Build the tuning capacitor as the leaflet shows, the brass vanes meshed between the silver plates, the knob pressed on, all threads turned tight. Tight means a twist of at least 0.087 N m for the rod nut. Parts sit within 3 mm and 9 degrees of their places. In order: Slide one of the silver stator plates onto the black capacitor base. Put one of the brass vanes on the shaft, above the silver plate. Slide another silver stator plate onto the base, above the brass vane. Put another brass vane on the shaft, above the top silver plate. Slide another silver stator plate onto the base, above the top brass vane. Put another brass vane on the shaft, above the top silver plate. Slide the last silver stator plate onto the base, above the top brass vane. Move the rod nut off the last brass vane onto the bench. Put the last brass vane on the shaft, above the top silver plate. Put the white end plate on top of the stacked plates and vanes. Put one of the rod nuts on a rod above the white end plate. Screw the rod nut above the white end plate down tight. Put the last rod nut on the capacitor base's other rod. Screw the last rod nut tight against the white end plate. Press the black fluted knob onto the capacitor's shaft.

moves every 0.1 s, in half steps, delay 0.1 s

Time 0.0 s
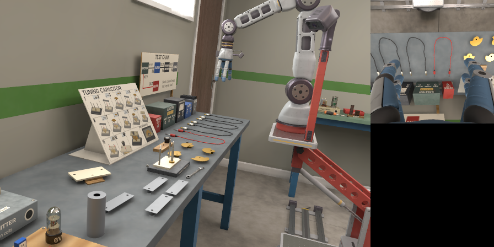C512 R552527668501600500468500405126t518426647i518574647m482574647r482426647e636425649

hold
B500502500
B500507500
B500515500
B500522500
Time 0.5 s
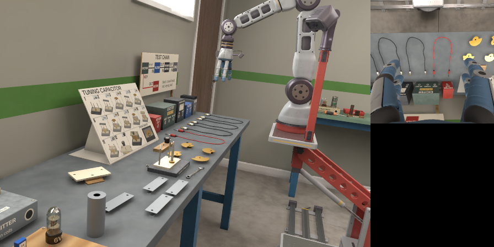C512 R551527667501600500468500405126t518426647i518574647m482574647r482426647e636425648

B500530500
B501536500
B501543500
B500549500
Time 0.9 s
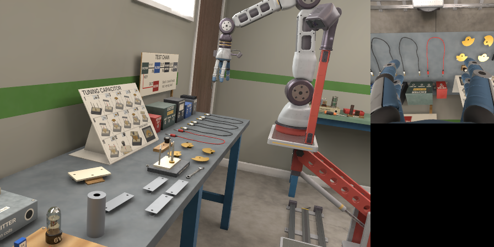C512 R547527654501600500468500405126t518426647i518574647m482574647r482426647e632425637

B500554500
B501559500
B501563500
B500567500
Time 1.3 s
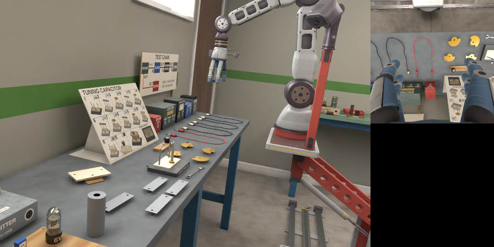C512 R539527632501600500468500405126t518426647i518574647m482574647r482426647e624425616

B500570500
B501572499
B501574499
B501574500
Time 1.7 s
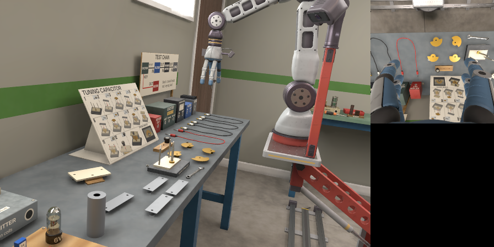C512 R529527604501600500467500405126t518426647i518574647m482574647r482426647e615425589

B500574500
B500573500
B501572500
B501570500
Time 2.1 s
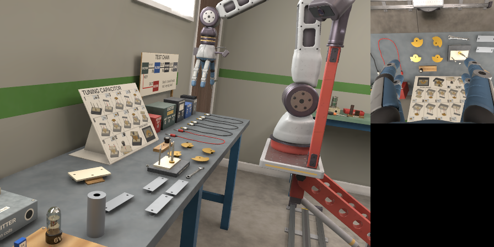C512 R519527575501600500467500405126t518426647i518574647m482574647r482426647e604425559

B500567500
B500563500
B501558500
B501553500
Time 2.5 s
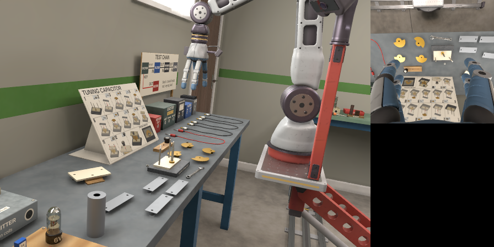C512 R509527548501600500467500405126t518426647i518574647m482574647r482426647e595425532

B500547500
B500541500
B500535500
B500529500
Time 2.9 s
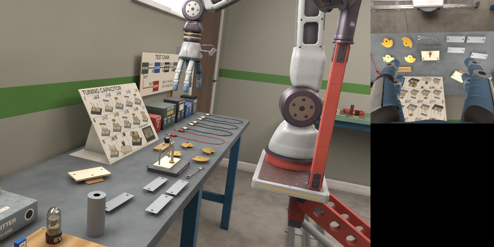C512 R503527530501600500467500405126t518426647i518574647m482574647r482426647e588425513

B500522500
B500514500
hold
hold
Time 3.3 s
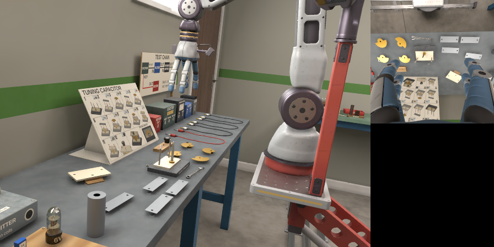C512 R501527523501600500467500405126t518426647i518574647m482574647r482426647e585425503

hold
hold
hold
R497514505500510500500t500503500i500498500m500498500r500502500
R492532512500522500500t500506500i500494500m500494500r500506500
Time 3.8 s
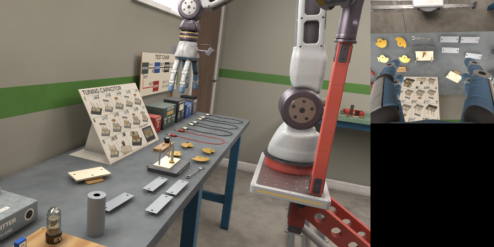C512 R500527523501600500467500405126t518426647i518574647m482574647r482426647e585425503

R487556520500548500500t500509500i500491500m500491500r500509500
R485574526500574500500t500510500i500490500m500490500r500510500
R483582529500592500500t500509500i500489500m500489500r500511500
R483580529500600500500t500507500i500489500m500489500r500511500
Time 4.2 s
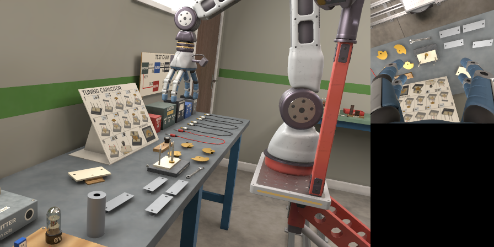C512 R498538526501600500438501421113t518435647i518565647m482565647r482435647e577426506

R481578528501602503500t500505500i500489500m500489500r500511500
R481580528501602503500t500505500i500489500m500489500r500511500
R484578528500594500500t500506500i500489500m500489500r500511500
R485574526500582500500t500507500i500496500m500496500r500504500
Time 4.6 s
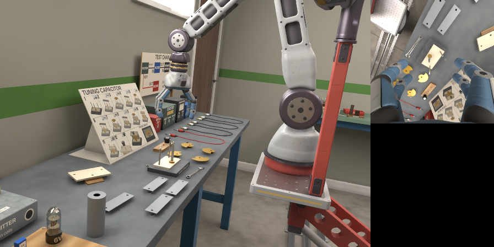C512 R494555532500600500401500483092t518444647i518552647m482552647r482448647e563430511

R488556521502558501500t500508500i500496500m500496500r500504500
R493538514502536501500t500509500i500497500m500497500r500503500
R494524508499520502500t500501500i500493500m500493500r500507500
R497516505499510502500t500514499i500473496m500473496r500527496
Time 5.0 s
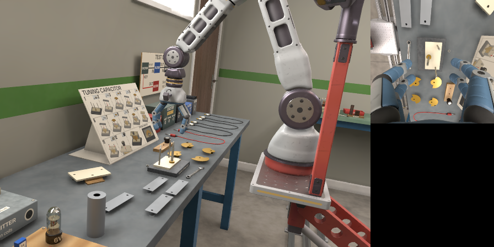C512 R492567537501600500404500528076t518453647i518545647m482545647r482455647e552434516

R498508503500504500500t500499500i500499500m500499500r500501500
R499504502500502500500t500502500i500505500m500505500r500495500
R499502502500502500500
R500502500
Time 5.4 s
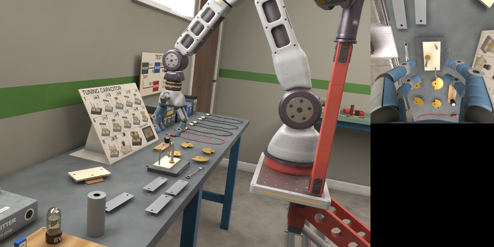C512 R491570538500600499406500533063t518457647i518536647m482536647r482464647e550435517

hold
hold
hold
R498502484t500503500i500496500m500496500r500504500
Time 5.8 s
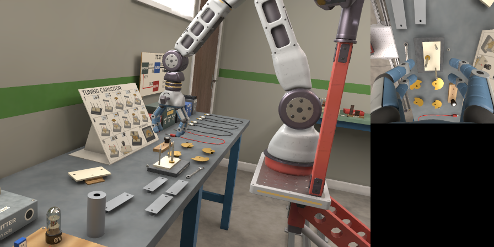C512 R491570538500600500406500533069t518457647i518542647m482542647r482458647e550435517

R495504465t500507500i500493500m500493500r500507500
R490508436500502500500t500510500i500490500m500490500r500510500
R486514413t500505499i500494499m500494499r500506499
R484520398500502500500t500517496i500475494m500475494r500525494
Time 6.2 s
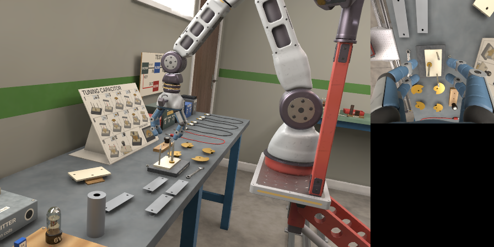C512 R490571528500600500406500534055t518465647i518535647m482535647r482465647e549435514

R484528395500502500500t500502500i500499500m500499500r500501500
R485542401500504500500t500506499i500492499m500492499r500508499
R487558412t500495502i500509503m500509503r500491503
R490566426497502501500i500505501m500505501r500495501
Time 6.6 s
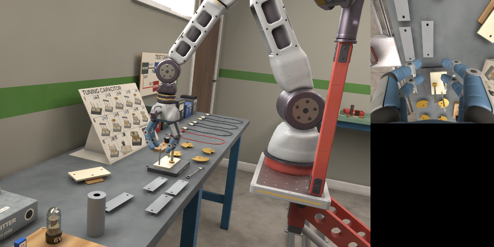C512 R487578507500600501407500536038t518472646i518526645m482526645r482474645e543437505

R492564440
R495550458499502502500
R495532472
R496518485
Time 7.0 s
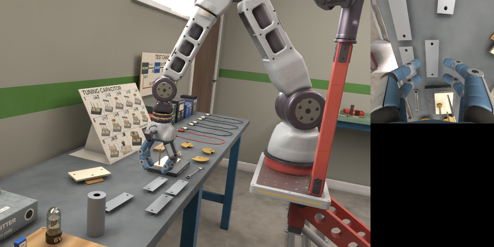C512 R485590495500600500407500537046t518469647i518531646m482531646r482469646e532444498

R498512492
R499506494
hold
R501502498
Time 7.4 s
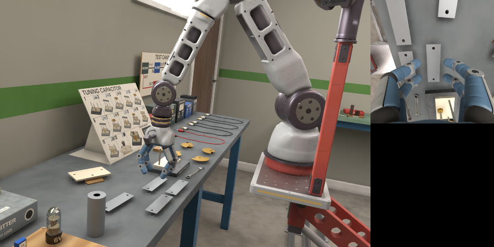C512 R485593493500600500407500537046t518469647i518531646m482531646r482469646e530446497

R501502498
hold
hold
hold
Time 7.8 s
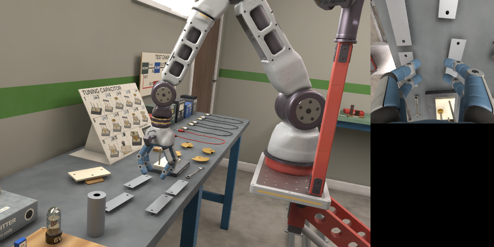C512 R485593493500600500407500537046t518469647i518531646m482531646r482469646e530446497

hold
hold
R485500504500502500500
R469500506500506500500
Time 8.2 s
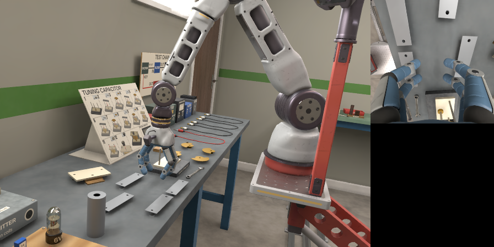C512 R485593493500600500407500537046t518469647i518531646m482531646r482469646e530446497

R452500511500510500500
R442500511500512500500
R447500510500510500500
R464500507500508500500
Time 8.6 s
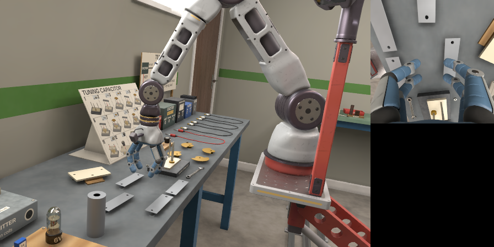C512 R474593495500600500410500544046t518469647i518531646m482531646r482469646e526449498

R479500505
R487502501500502500500
R493500500
hold
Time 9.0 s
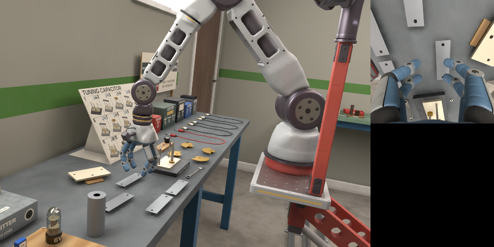C512 R470593496500600500411500546046t518469647i518531646m482531646r482469646e523451498

R497500501
R497500501
hold
hold
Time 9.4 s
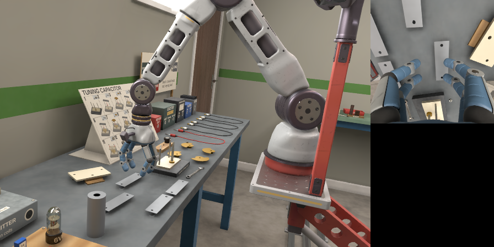C512 R470593496500600500411500546046t518469647i518531646m482531646r482469646e523451498

hold
R495506504
R486514510500498500500
R476526515500496500500
R473532515500494500500
R477532513
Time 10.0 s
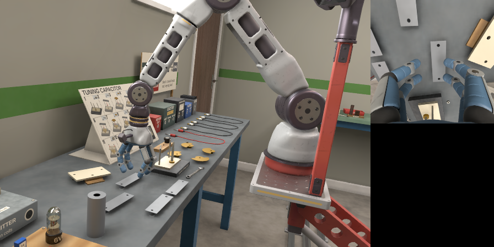C512 R467596498500600500411500545046t518469647i518531646m482531646r482469646e520454499

R487528508
R495524504
R500518500
R500510500
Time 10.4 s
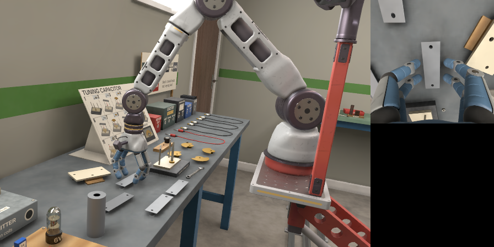C512 R464602500500600500410500544046t518469647i518531646m482531646r482469646e515459500

hold
hold
Rt500502500i500499500m500499500r500501500
Rt500506500i500495500m500495500r500505500
Ri500492500m500492500
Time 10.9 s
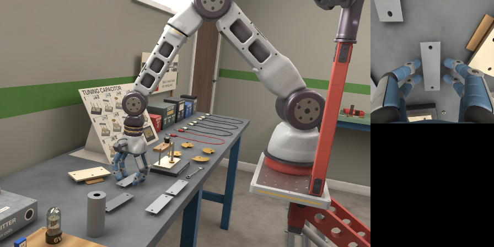C512 R464603500500600500410500544045t518470647i518531646m482531646r482469646e514460500

Rt500506500i500495500m500495500r500505500
Rt500505500i500495500m500495500r500505500
Rt500501499i500501500m500496500r500505500
Rt500502499i500499500m500499500r500501500
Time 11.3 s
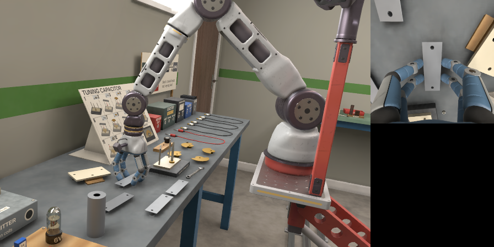C512 R464603500500600500410500544034t518476647i518526647m482525647r482474647e514460500

Rt500504499i500496499m500497499r500502499
Ri500495499
Rm500496499
Rt500503499
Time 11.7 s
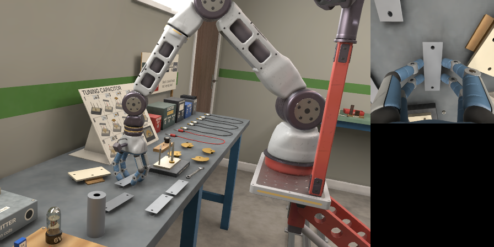C512 R464603500500600500410500544034t518476647i518526647m482525647r482475646e514460500

Ri500496499
hold
R500498500
R500484500
R502466501
R506442509500498500500
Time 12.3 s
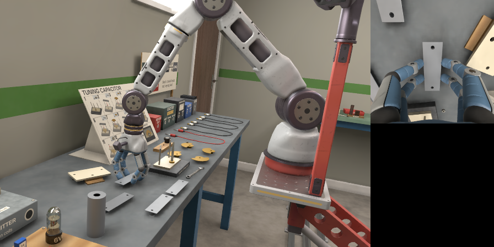C512 R464601500500600500410500544034t518476647i518526647m482525647r482475646e515459500

R513424521
R525414538500496500500
R534412554500492500500
R544422568500490500500
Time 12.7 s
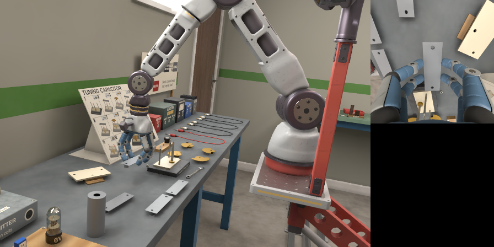C512 R467585506500600500409500541034t518476647i518526647m482525647r482475646e525450503

R550438577500490500500
R555466587500490500500
R557490594502490501500
R557504591502492501500
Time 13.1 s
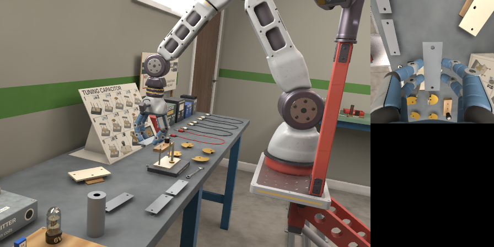C512 R478574523499600499406499534034t518476647i518526647m482525647r482475646e539440510

R552506581500494500500
R538506562
R525504541501498498500
R515502524
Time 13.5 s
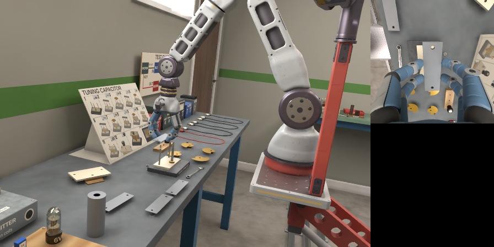C512 R487575538498600499405499531034t518476647i518526647m482525647r482475646e544438518

R507502514
R504500508
R502500504
hold
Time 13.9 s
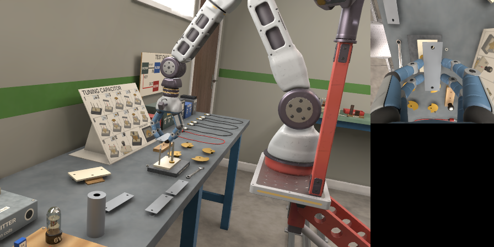C512 R489576541499600499405499530034t518476647i518526647m482525647r482475646e545438520

hold
R502500501
hold
R500500500
hold
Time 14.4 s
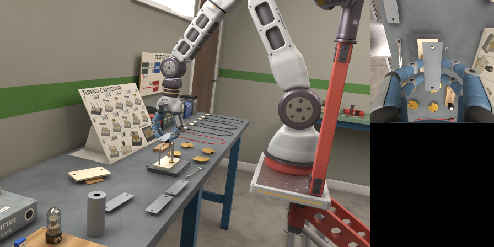C512 R489576541499600499405499531034t518476647i518526647m482525647r482475646e545438520

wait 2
R500506500499498502500
R500510500
R500514500
R501516498499500502500
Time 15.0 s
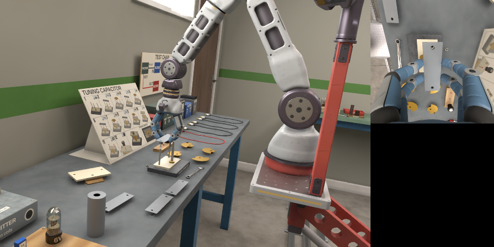C512 R489577541498600499405498530034t518476647i518526647m482525647r482475646e544439521

R503516499
R502514501t500502500i500497499m500497499
Rt500501500i500499500m500499500r500501500
Rt500499500i500501500m500501500r500499500
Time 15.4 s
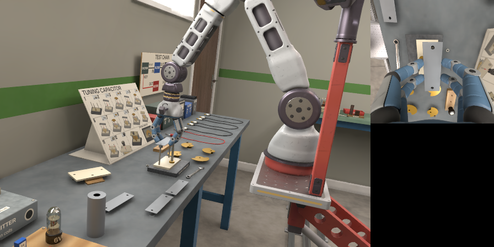C512 R489580541497600498405498530034t518476647i518526647m482525646r482474646e542440522

hold
Rt500499500i500501500m500501500r500499500
Rt500499500i500501500m500501500r500498500
Rt500497500i500503500m500503500r500497500
Rt500494500i500505500m500505500r500495500
Ri500504500
Ri500502500r500498500
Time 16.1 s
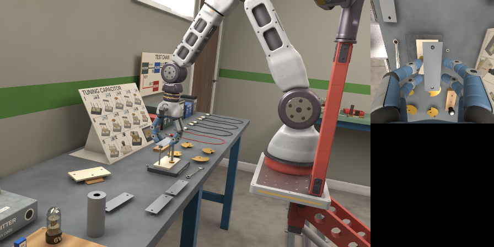C512 R489580541497600498405498530042t518472647i518529647m482528647r482471646e542440522

hold
hold
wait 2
R500486500501500498500t500497500i500503500m500503500r500497500
R498472499502494497500t500494500i500507500m500507500r500493500
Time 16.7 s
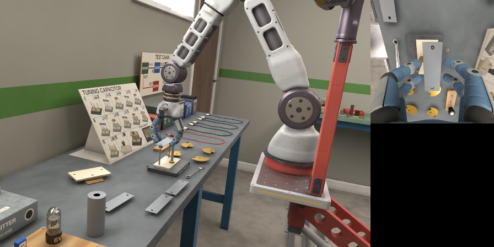C512 R489580541498600499405498530047t518469647i518531647m482531647r482469646e542440522

R498472499502470497500t500490500i500510500m500510500r500490500
R498484499502444497500t500489500i500511500m500512500r500488500
R500494500501420498500t500489500i500512500m500512500r500488500
R500498500501404498500t500489500i500512500m500512500r500488500
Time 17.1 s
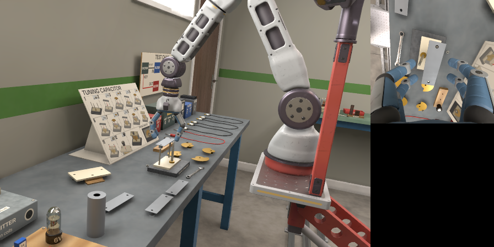C512 R489575541500600500400500502068t518458647i518542647m482542647r482458646e545438520

R500498500500396500500t500491500i500510500m500509500r500491500
R498498499502396501500r500494500
R500500500502398501500
R500500500501404498500
